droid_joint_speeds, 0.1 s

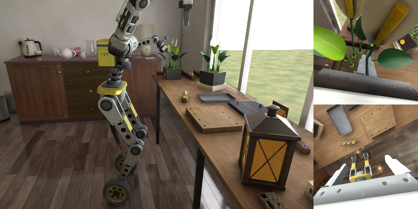R joints 153 21 -132 66 -35 106 -149, 428 -185 1303, 0 0 -100, 0 -100 0, 110. L joints 121 122 -106 113 75 -59 5, 351 582 1021, 71 17 -68, 23 -97 0, 4. Torso joints 414. Base. Camera 353 -1485 1315, -6 93 -35, 100 7 1

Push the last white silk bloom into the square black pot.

[0.00, 0.00, 0.00, 0.00, 0.00, 0.00, 0.00, 0.00, -0.01, 0.01, -0.08, -0.01, -0.03, 0.09, 0.00, 1.00, 0.000, 0.000, 0.000, 0.00]
